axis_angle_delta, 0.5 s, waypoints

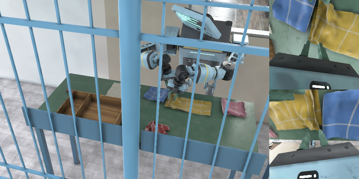R 445 -161 71, 1 31 -95, 0 -95 -31, 30. L 559 -139 70, 0 -23 -97, 0 97 -23, 28. Base. Camera 2039 36 1170, -79 -23 -58, -28 96 0

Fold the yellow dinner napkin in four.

right position: 0.7 4.1 1.3; rotation: -0.99 0.07 -0.13 7.1; gripper: 3.5
left position: 0.7 4.8 1.2; rotation: 0.98 0.18 -0.01 4.4; gripper: 3.7
base: 0.0 0.0 0.0
